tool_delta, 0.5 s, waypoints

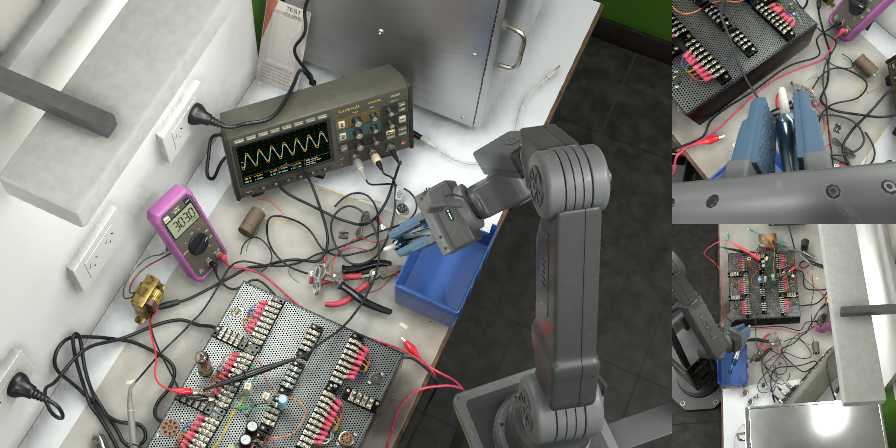R 97 1366 688, -83 50 -24, -43 -30 85, 18. Camera 1557, 0 89 46, 100 0 0

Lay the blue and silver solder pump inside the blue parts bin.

R472482483502500499482
